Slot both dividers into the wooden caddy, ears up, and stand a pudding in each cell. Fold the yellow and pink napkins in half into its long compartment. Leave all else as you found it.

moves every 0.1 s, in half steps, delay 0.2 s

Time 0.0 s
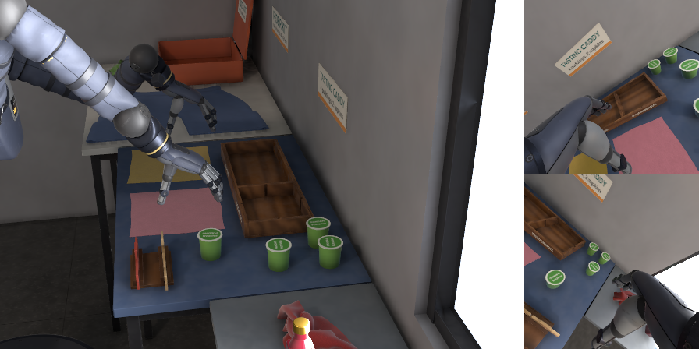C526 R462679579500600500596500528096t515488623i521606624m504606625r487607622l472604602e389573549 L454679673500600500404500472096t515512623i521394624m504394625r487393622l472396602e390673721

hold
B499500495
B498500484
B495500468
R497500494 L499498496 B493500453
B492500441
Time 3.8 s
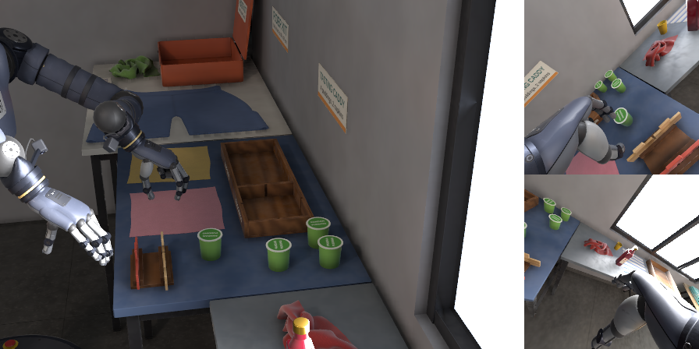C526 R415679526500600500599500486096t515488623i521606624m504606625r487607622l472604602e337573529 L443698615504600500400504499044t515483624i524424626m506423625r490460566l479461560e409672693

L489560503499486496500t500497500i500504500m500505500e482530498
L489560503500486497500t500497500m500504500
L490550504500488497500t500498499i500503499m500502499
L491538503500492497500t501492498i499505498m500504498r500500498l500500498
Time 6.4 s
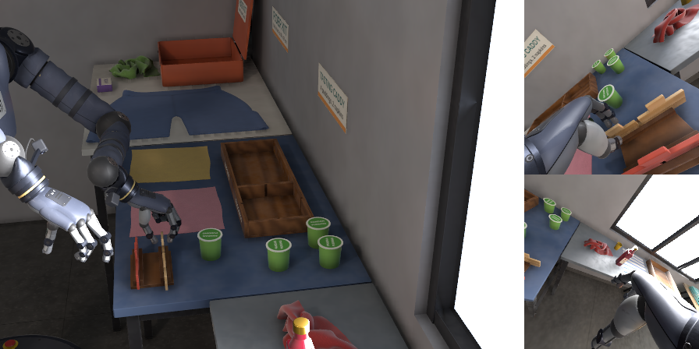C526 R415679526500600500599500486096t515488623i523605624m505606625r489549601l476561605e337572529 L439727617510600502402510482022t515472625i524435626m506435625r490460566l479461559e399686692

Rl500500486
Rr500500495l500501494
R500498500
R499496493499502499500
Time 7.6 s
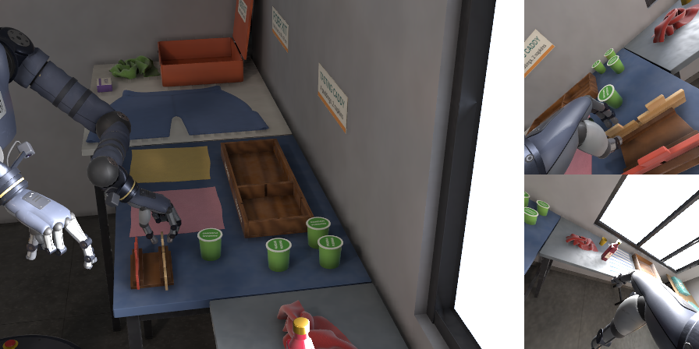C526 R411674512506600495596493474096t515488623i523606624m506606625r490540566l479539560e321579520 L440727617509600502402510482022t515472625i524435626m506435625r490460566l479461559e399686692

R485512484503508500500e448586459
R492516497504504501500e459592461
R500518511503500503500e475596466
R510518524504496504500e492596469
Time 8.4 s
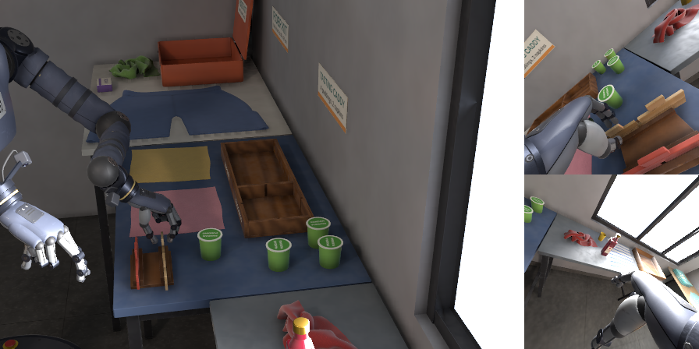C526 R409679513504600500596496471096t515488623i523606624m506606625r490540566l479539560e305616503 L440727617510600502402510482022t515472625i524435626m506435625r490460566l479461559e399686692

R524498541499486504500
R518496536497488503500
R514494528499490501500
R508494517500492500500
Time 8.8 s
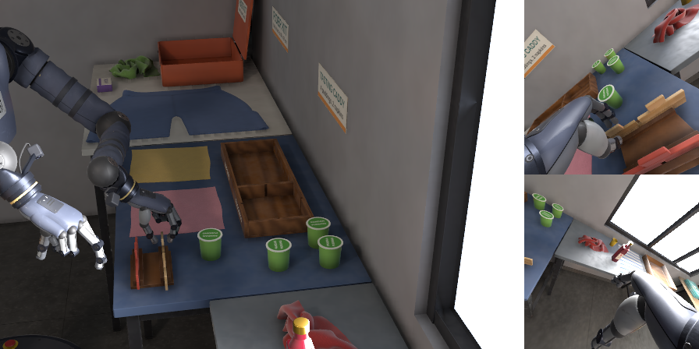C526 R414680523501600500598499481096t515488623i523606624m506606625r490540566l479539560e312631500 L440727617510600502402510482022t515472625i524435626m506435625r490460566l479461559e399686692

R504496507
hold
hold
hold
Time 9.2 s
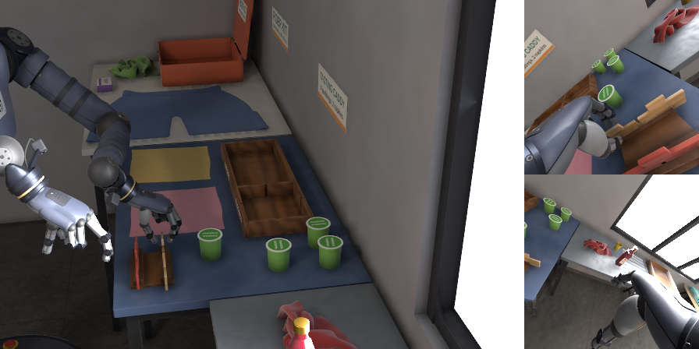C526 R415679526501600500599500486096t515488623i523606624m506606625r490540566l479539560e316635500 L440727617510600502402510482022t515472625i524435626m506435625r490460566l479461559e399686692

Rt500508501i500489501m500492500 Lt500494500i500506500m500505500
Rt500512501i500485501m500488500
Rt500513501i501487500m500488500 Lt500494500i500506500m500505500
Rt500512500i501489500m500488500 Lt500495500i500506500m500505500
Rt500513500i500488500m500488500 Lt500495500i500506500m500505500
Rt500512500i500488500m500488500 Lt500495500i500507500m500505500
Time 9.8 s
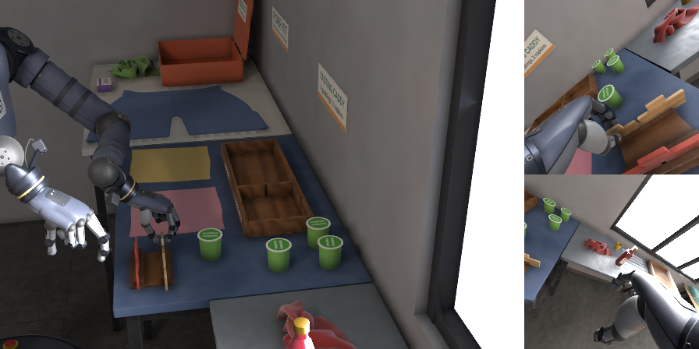C526 R415679526501600500599500486079t515499624i523591625m506595625r490540566l479539560e316635500 L440727617510600502402510482011t515466625i524441626m506439625r490460566l479461559e399686692

Rt500512500i500488500m500488500 Lt500498500i500502500m500505500
Rt500510500i500488500m500488500 Lt500500499i500501499m500506500
Rt500509500i500489500m500488500 Lt500490497i499507497m500503498
Rt500509500i500495500m501490500 Lt501482494i498510497m499505497r500500497l500500498
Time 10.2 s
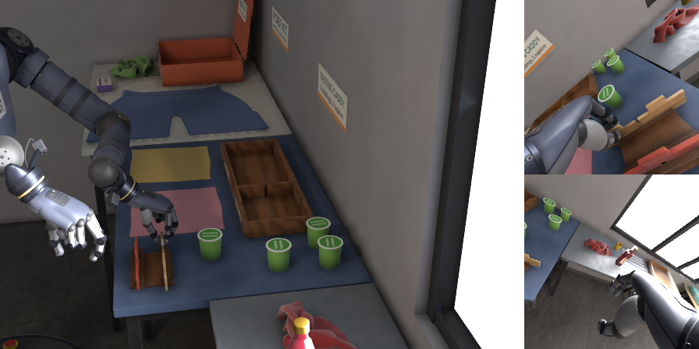C526 R415679526501600500599500486052t515512624i524578625m506582625r490540566l479539560e316635500 L440727617510600502402510482003t515463625i524445627m507444626r490460566l479461559e399686692

Rt500508500i500497500m501495500 Lt502476491i497511496m499507495l501500497
Rt500504500m500497500 Lt502478492i497512496r500500497
Rt500500499 Lt502479492m499508495r500500497l501499497
Rt500504499i500497499m500496499r500500499l500500499 Lr500500497
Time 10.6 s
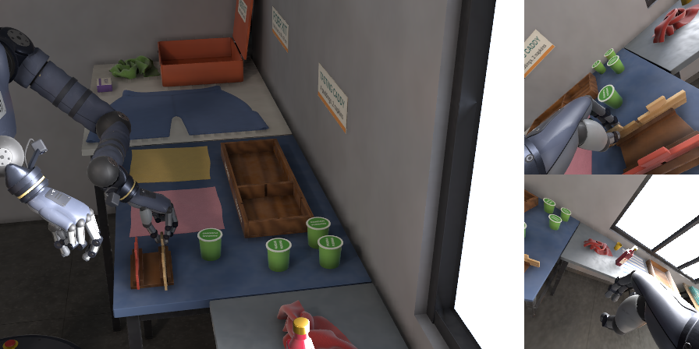C526 R415679526500600500599500486026t515525625i524567625m507567625r490540566l479539560e316635500 L440727617510600502402510482001t515462625i524447626m506446626r490460564l479461558e399686692

Rt500502500i500499500m500499500r500501500 Li496512495r500500497l500500498
Rt500503500i500498500m500499500r500500499 Lr500500497l500500498
Rt500499500i500501500m500501500r500500501
Rt500499500i500501500m500501500l501500501 Lr500499498l500499498
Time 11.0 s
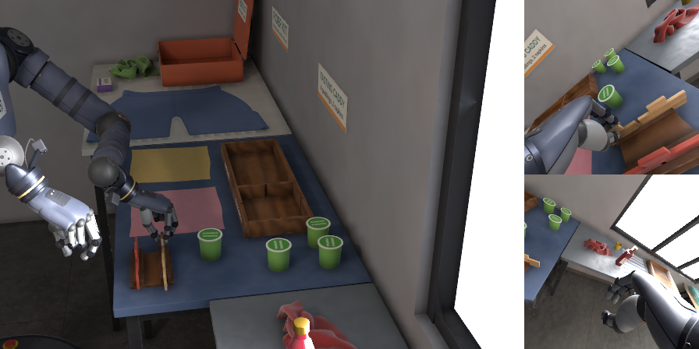C526 R415679526501600500599500486020t515529624i524564625m506564625r490540566l478539559e316635500 L440727617510600502402510482001t515462625i526447626m506446625r490460560l479460555e399686692

R500502506 L500494500
R501508516500498500500 L500482500
R504516533500496500500r500500499 L500468500m500508496r499499499l500499499e513486502
R508524554500494500500e525522500 L500456500e516480502
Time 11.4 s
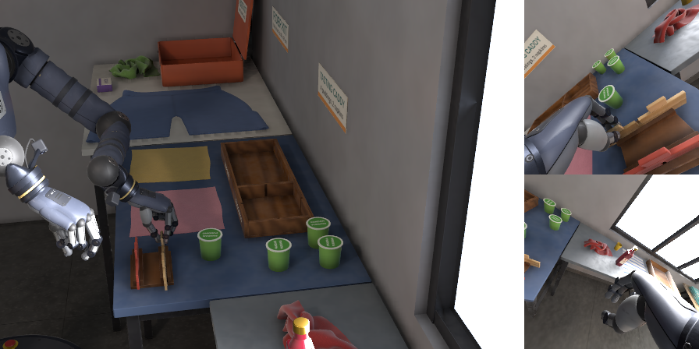C526 R416679527501600500599499486022t515528624i524565625m506565625r490540567l479539560e316635500 L440726617510600502402510482001t515462625i525447626m506446625r491459558l479459552e399686692

R511532571500492497500e535530502 L501440504e517478500
R513536582499490496500 L500424508t503479492r500499499e518474502
R512542589500490497500 L504428527500502500500e518474521
R513540591500490497500 L509446550500508500500
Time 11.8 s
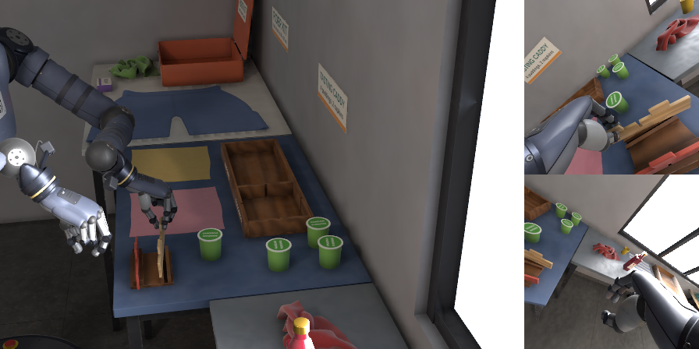C526 R417684537502600500600498490022t515528624i524565625m506565625r490540566l479539560e321640500 L440717617510600502402510482001t515462625i525447626m507445625r490459557l478458551e402682692

R512542592500490497500 L514466574499514501500
R512540592500488497500 L516480593499516501500
R513540591500488497500 L516488602500516500500e486482614
R512542589500490497500 L516490602500518500500e479474616
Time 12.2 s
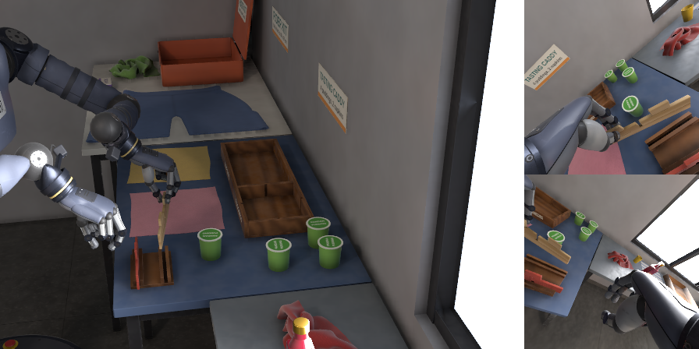C526 R420695559504600500600496499022t515528624i524565625m506565625r490540566l479539560e333653504 L442704630509600500401509490001t515462625i525447626m507445625r490458556l478458551e405677703

R512542589501490496500 L518488601500518500500e469470614
R513540588501490496500 L518488601500516500500e459466610
R512540589499490496500 L516488596500516500500
R512542589499490496500 L516490588500516500500
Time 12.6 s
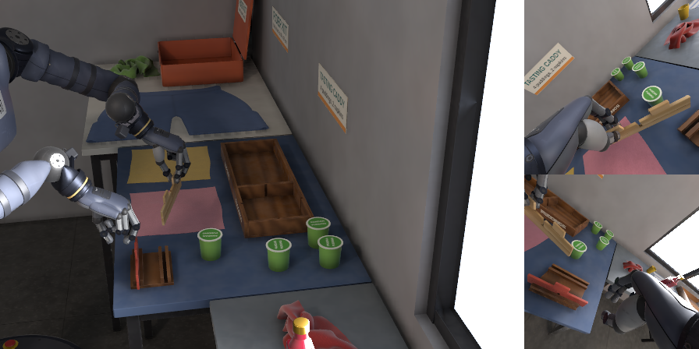C526 R423704579506600501600494508022t515528624i524565625m506565625r490540566l479539560e345667512 L445702652510600499401510503001t515462625i525447626m507445625r490458556l478458551e400672729

R511542579500490497500 L512492569500512500500
R508540565500492497500 L508496545500508500500
R505536542501494499500 L504498524
R501530518 Lt504479492i496512495r500499499
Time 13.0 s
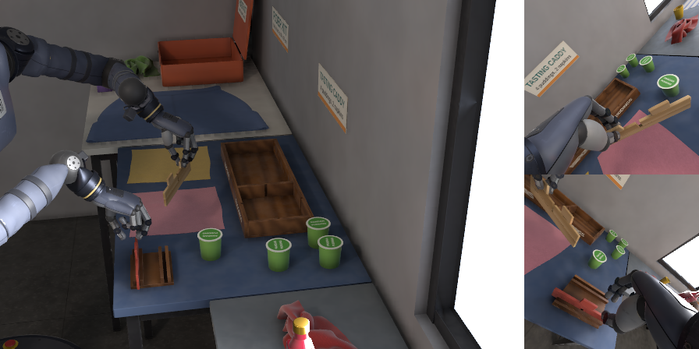C526 R425713598508600501598492515022t515528624i524565625m506565625r490540566l479539560e355679523 L448700670510599498401510513001t515462625i525447626m507445625r490458556l478458551e390665748

R500520503 L500498500
hold
hold
hold
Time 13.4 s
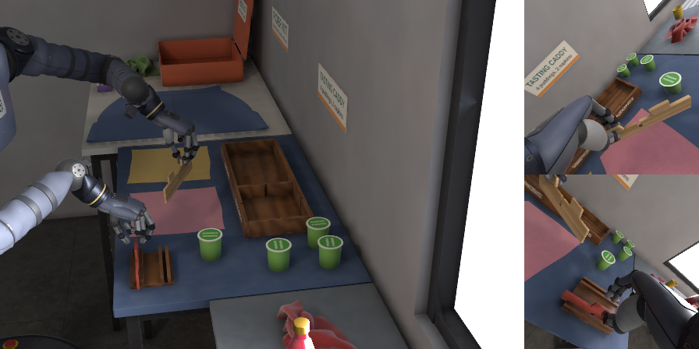C526 R426718602509600502598491517022t515528624i524565625m506565625r490540566l479539560e356683528 L448700672510600498402510514001t515462625i525447626m507445625r490457556l478458551e388664751

R499508501499500499500
R499518501
R499526501
R499528501
R500526500
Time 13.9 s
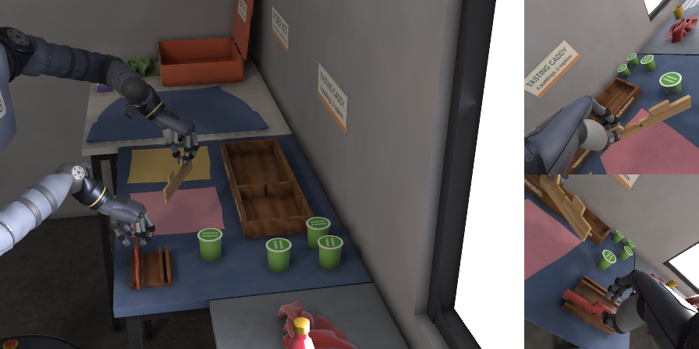C526 R426720602509600501598491517022t515528624i524565625m506565625r490540566l479539560e355684528 L448700672510600498401510514001t515462625i525448626m507445625r490457556l478458551e388664751

R500522500 Lt505479492i495512495
R500510500
hold
hold
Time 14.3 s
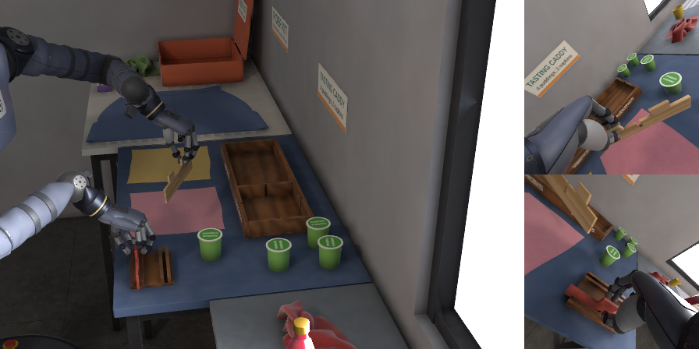C526 R426726602509600501598491517022t515528624i524565625m506565625r490540566l479539560e353686529 L448700672510599498401510514001t515462625i525447626m507445625r490457556l478458551e388664751

R500500500
Rt500503500i500496500m500496500
Rt500504500i500495500m500495500
Ri500495500m500495500
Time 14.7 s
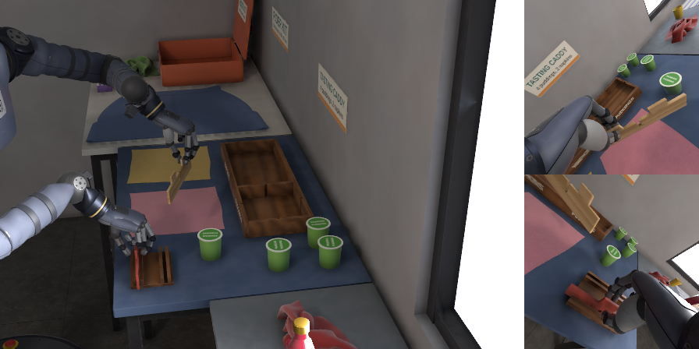C526 R426726602509600501598491517022t515528624i524565625m506565625r490540566l479539560e353686529 L448700672510599498401510514001t516462625i523447626m507446625r490457556l478458551e388664751

Rt500503500i500495500m500495500
Rt500503500i500495500m500495500
Rt500503500i500495500m500495500
Rt500503500i500495500m500495500
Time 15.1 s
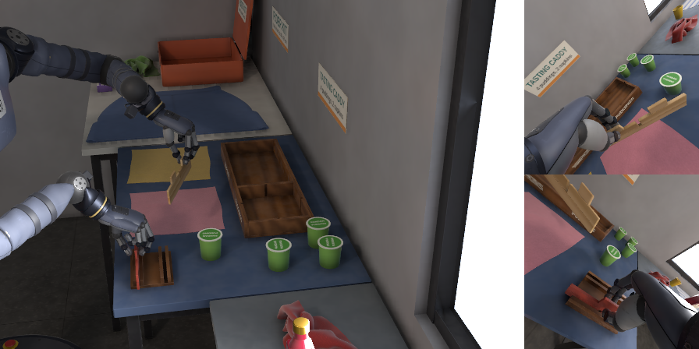C526 R426726602509600501598491517012t515532624i524559625m506559625r490540566l479539560e353686529 L448700672510600498401510514001t516462625i523447626m507446625r490457556l478458551e388664751

Rt500504500i500495500m500495500
Rt500502501i500496500m500496500
Rt500506498i499497498m500497498l500500499
Rt501514495i498495497m499495496r500500497l500500497
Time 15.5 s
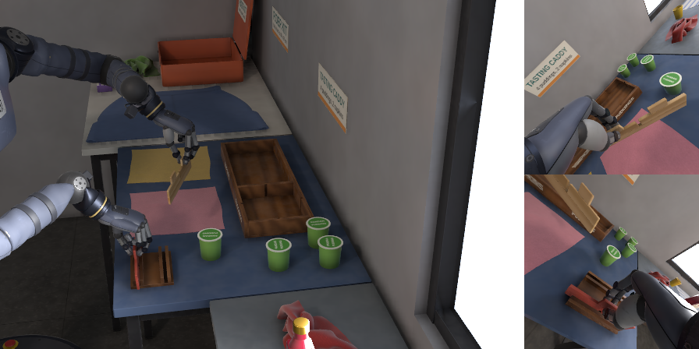C526 R426726602509600501598491517004t515535624i524554626m506554626r490540566l479539560e353686529 L448700672510600498401510514001t516462625i523447626m507446625r490457556l478458551e388664751

Rt502519492i497493496m499493495
Rr500500497l501500497
Ri498491497m499491496r500500497l501500497
Rr500500497 Lt504479491i498512495
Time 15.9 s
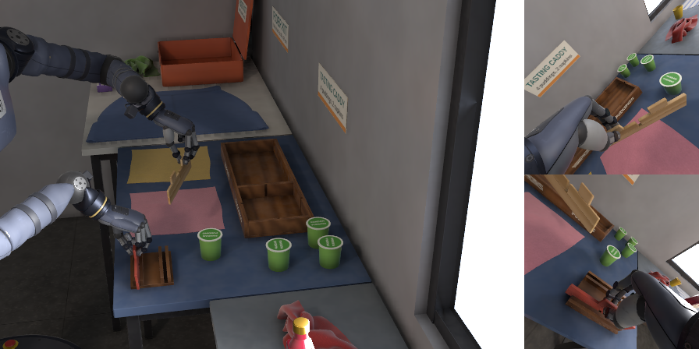C526 R426726602509600501598491517001t515537624i523553625m506553625r490540564l479539557e353686529 L449700672510600498401510514001t516462625i523447626m507446625r490457556l478458551e388664751

Rr500500497l500500498
R499498499t502517494r500500497l500500498 L503500500
R499488499 L513502502499498501500
R500478500r499501498l500501498e510490493 L527502504499496501500
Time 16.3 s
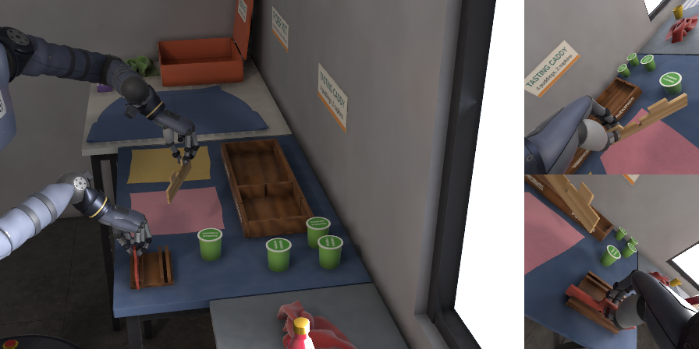C526 R426726602509600501598491517001t515537624i523552625m505553625r491540560l479539554e353686529 L448700672510600498401510514001t516462625i524447626m507446625r490457556l478458551e388664751

R500464500e516484493 L552504508497490500500
R500452500 L576508512496486501500
R503436497r500501499l500501499 L592510516494484503500e529500469
R503426489500502500500 L600510516494482503500e533500462
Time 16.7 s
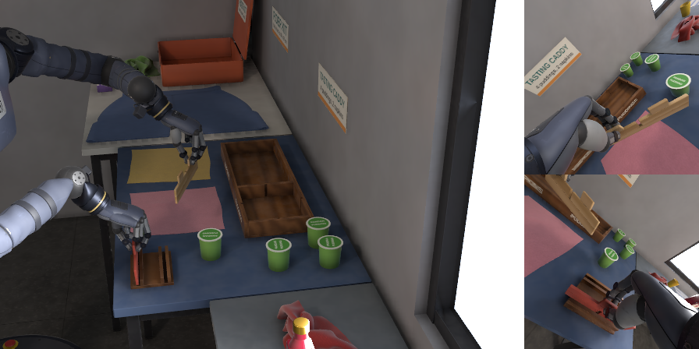C526 R426722602509600501598490517001t515536624i523552625m505552625r490540557l479540552e355684528 L455700673509600498401510510001t516462624i524447626m507446625r490457556l478458551e390664749

R509434466500508500500 L605508518496480501500e536502454
R515450444500516500500r500502499l500501499 L605508518496480501500e537500449
R520466424500524500500 L603510516494480500500e539496445
R525476411500528500500 L602510515494480500500
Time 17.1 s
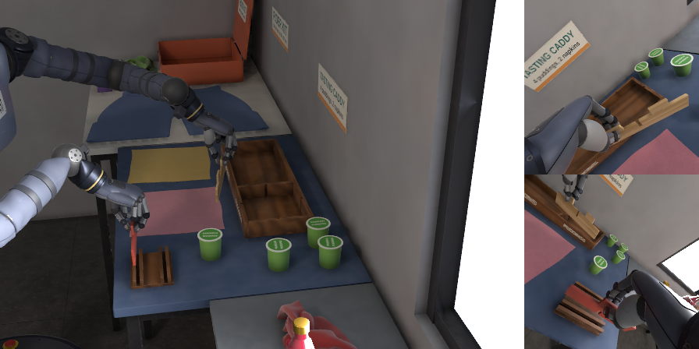C526 R427707599510600501598490514001t515536624i523552625m505552625r490541557l478541551e358679525 L477703677507600495400507496001t516462624i524447626m507446625r490457556l478458551e397664740

R523482415500528500500 L589514513496482501500
R520484427500524500500 L571520512497486500500
R513488448500516500500 L547528507499492499500
R507492470499510499500 L524534504
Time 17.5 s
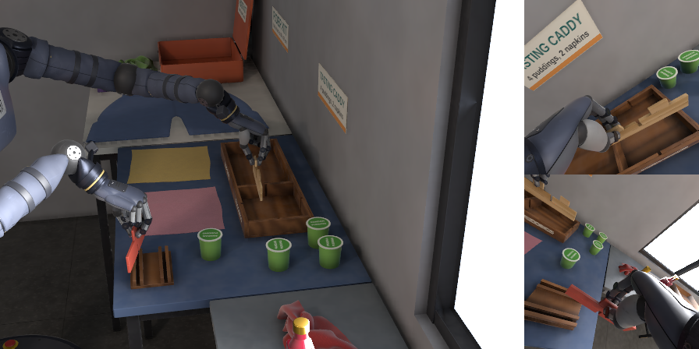C526 R432701581510600500599490494001t515536624i523552625m505552625r490543556l478542551e354673519 L498705680506600492402504482001t516462624i524447626m507446625r490457556l478458551e405663727

R502496487 L508534503
L503528503
R500500500 L500514500
hold
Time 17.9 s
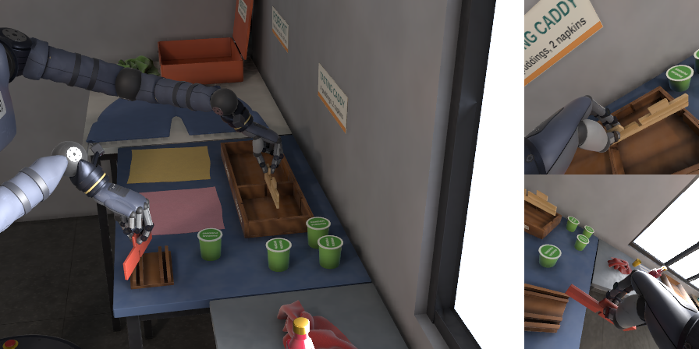C526 R434699573510599499598490486001t515536624i523552625m505552625r490543556l478542551e352671517 L505712682506599491403504478001t516462624i524447626m507446625r490457556l478458551e408665720

hold
hold
L500502500500498500500
L499508501501496499500
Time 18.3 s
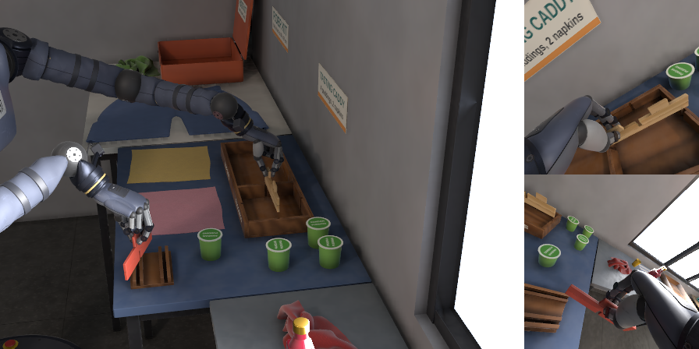C526 R434700573510599498598490486001t515536624i523552625m505552625r490543556l478542551e352671517 L505714682506599491403504478001t516462624i524447626m507446625r490457556l478458551e407665720

L497508500503498497500
hold
L500502500
L501506501
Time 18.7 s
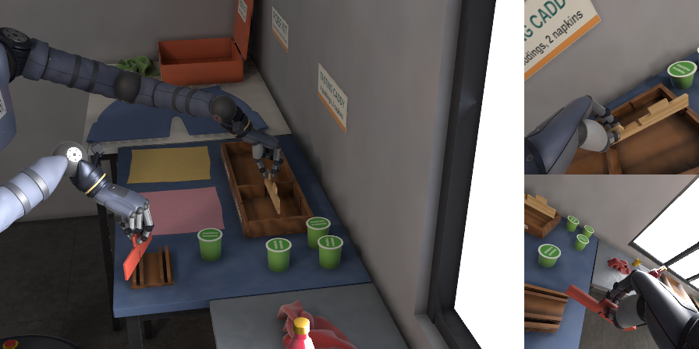C526 R434700573510599498598490486001t515536624i523552625m505552625r490543556l478542551e352671517 L505716682508599493403506477001t516462624i524447626m507446625r490457556l478458551e407666720

L500508500
L500508500
L499506501
L499504507
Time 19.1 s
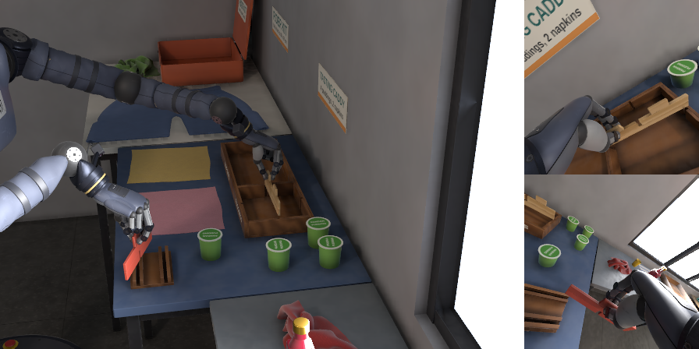C526 R434699573510599498598490486001t515536624i523552625m505552625r490543556l478542551e352671517 L505717682508599493403506477001t516462624i524447626m507446625r490457556l478458551e407667720

hold
L500502500504500501500
L501502496507500501500
L500502494508500500500
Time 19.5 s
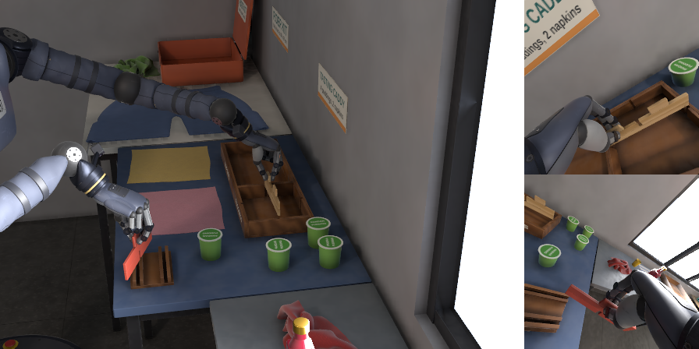C526 R434699573510599498598490486001t515536624i523552625m505552625r490543556l478542551e352671517 L505718683508599493403506477001t516462624i524447626m507446625r490457556l478458551e407667720

L499504496506500500500
L500508497
L500510500
hold
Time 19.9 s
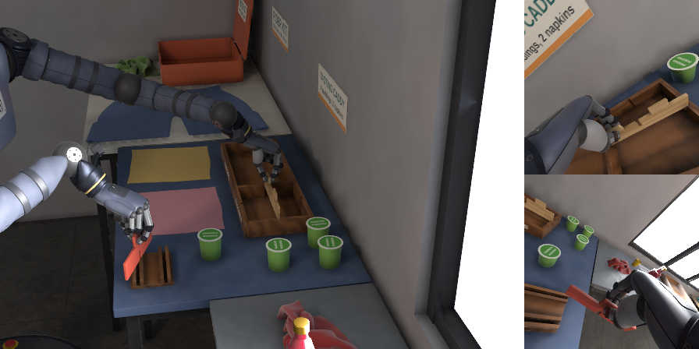C526 R434700573510599498598490486001t515536624i523552625m505552625r490543556l478542551e352671517 L505719682507600498403506477001t516462624i524447626m507446625r490457556l478458551e408667718

L500502500
hold
hold
hold
L500504500
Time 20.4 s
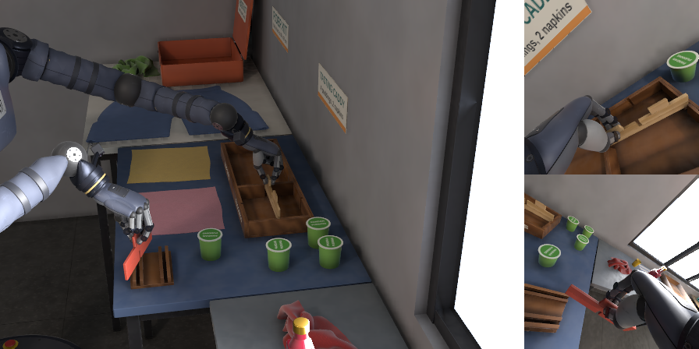C526 R434699573510599498598490486001t515536624i523552625m505552625r490543556l478542551e352671517 L505720682507600498403506477001t516462624i524447626m507446625r490457556l478458551e407667717

L500508500
L499510499
L500510500
L500510500
L500510500
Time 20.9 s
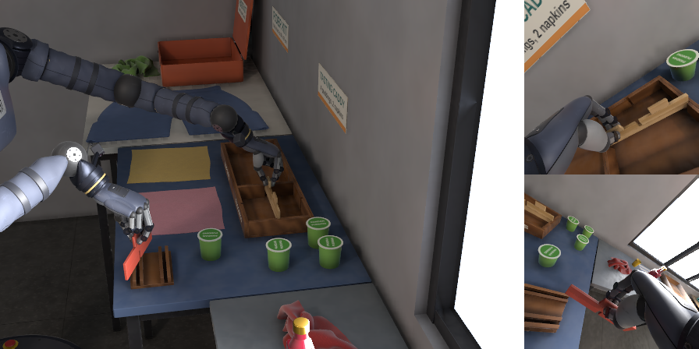C526 R434699573510599498598490486001t515536624i523552625m505552625r490543556l478542551e352671517 L505722682507600498403506477001t516462624i524447626m507446625r490457556l478458551e407668717

Rt501518493i498491496m500493496 L499510499
L499510499
L500510500
L500512500
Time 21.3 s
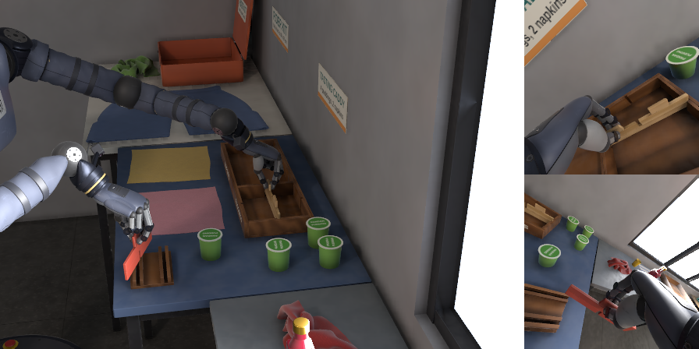C526 R434699573510599498598490486001t515536624i523552625m505552625r490543556l478542551e352671517 L505724682507600498403506477001t516462624i524447626m507446625r490457556l478458551e407669716

L499512501
L499510501
Lt503479492i497511496
L500500500
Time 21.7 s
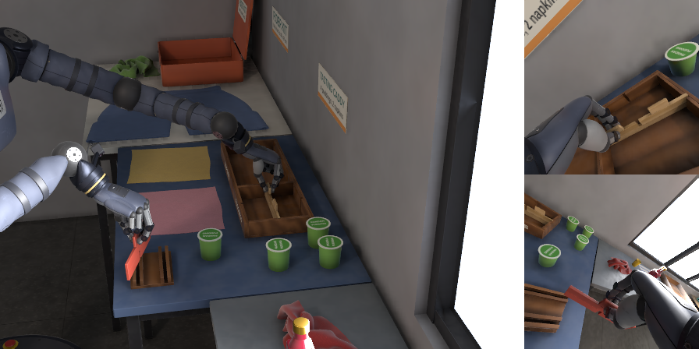C526 R434699573510599498598490486001t514537624i524552625m506553625r490543556l478542551e352671517 L505726682507600498403506477001t516462624i524447626m507446625r490457556l478458551e407670715

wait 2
Lt502488496i498506498m499505498
Lt500499500i500501500m500501500
Lt500501500i500499500m500499500
Lt500502500i500497500m500497500
L500502500t500503499i500493500m500496499
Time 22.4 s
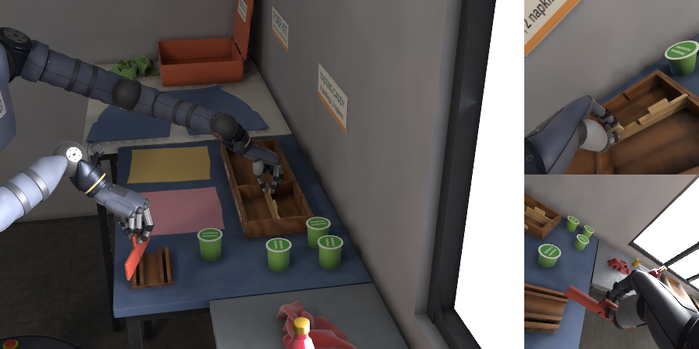C526 R434699573510599498598490486001t514537624i524552625m506553625r490543556l478542551e352671517 L505727682507600498403506477002t515463625i524446627m507445625r490457556l478458551e407670715

Lt500506499i500490500m500493499r500501502l500501502
Lt500508500i499490499m500492500r500501504
Lt500505500i499494499r500503504l500502505
Li500498499r500501505l500501503
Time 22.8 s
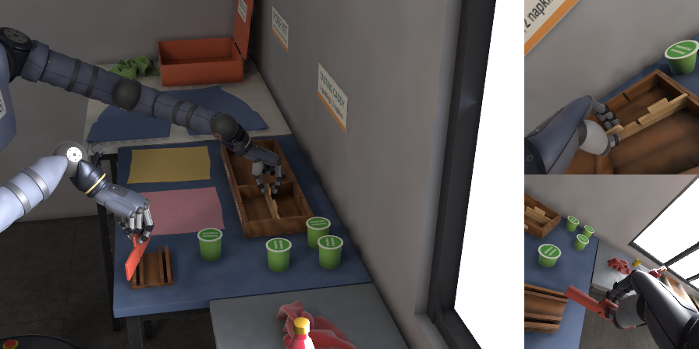C526 R434700573510599498598490486001t514537624i524552625m506553625r490543556l478542551e352671517 L505728682507600498403506477011t515467624i524440627m507441625r490458556l478459552e407670715

hold
L500494500r500500502l501500502
L500484500r500500502
L500466500r500500502e506482514
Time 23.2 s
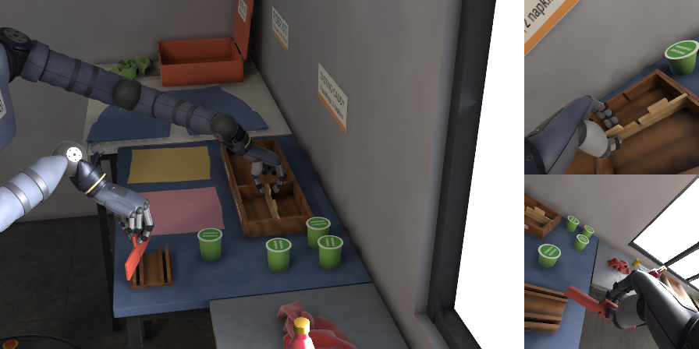C526 R434699573510599498598490486001t514537624i524552625m506553625r490543556l478542551e352671517 L505727682507600498403506477022t515471624i524434625m507435625r490459562l478460556e407670715

L500446500r500500502l500500502
L493436501r500500502
L483434503
L465444507500506503500l500500501
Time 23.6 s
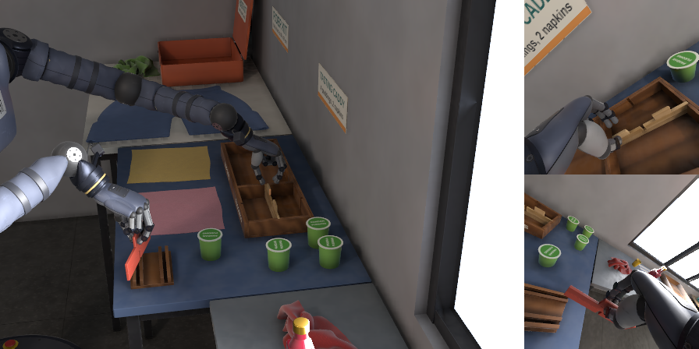C526 R434700573510599498598490486001t514537624i524552625m506553625r490543556l478542551e352671517 L505718682507600498403507477022t515472624i524434625m507435625r490460565l479461558e408667717

L438462514500512503500
L416476518500516503500
L406482519501518504500e454494582
L404484519501520504500e453488577
